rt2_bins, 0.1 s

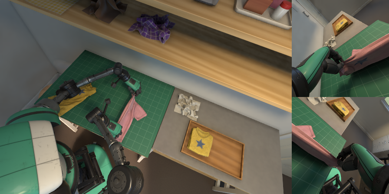R 363 73 146, -8 10 -99, 66 -74 -13, 0, tips 14 46 122, 22 59 126, 4 58 125, -13 53 122, -27 55 109. L 581 246 147, 5 -6 -100, -64 77 -8, 0, tips 17 -46 121, 21 -60 126, 4 -56 124, -13 -53 122, -28 -55 109. Base. Camera 320 -176 1007, 33 37 -87, 87 -49 12

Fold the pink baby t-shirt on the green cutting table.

0 125 132 123 130 129 128 255 128 128 128 128 128 128 128 128 128 128 128 128 128 128 128 125 131 123 129 129 128 255 128 128 128 128 128 128 128 128 128 128 128 128 128 128 128 128 128 128
